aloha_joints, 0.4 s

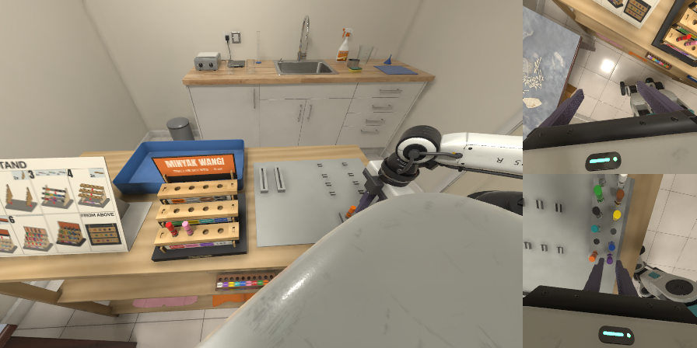R joints 77 125 -96 137 -97 73 -45, 176 -466 103, 0 0 -100, -84 55 0, 28. L joints 115 68 -87 111 -71 110 -133, 380 330 324, 0 0 -100, 0 -100 0, 128. Torso joints 392. Base. Head -37 45. Camera 135 -49 563, 56 -43 -71, -60 -80 0
[2.000, 1.180, -1.525, 1.930, -1.247, 1.920, -2.328, 1.00, 1.352, 2.186, -1.680, 2.383, -1.693, 1.281, -0.782, 0.22, 0.392, 0.000, 0.000, 0.000, -0.647, 0.786]

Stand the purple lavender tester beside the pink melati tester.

[2.000, 1.180, -1.525, 1.930, -1.247, 1.920, -2.328, 1.00, 1.324, 2.144, -1.776, 2.356, -1.773, 1.185, -0.752, 0.22, 0.392, 0.000, 0.000, 0.000, -0.646, 0.786]
